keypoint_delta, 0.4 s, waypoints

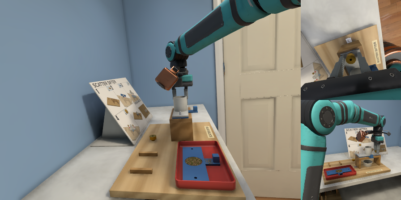R 122 147 732, -1 100 0, 96 1 -30, 36. Camera 279, -2 16 99, 99 10 0

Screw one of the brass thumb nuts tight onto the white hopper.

R499500501499501474503500520
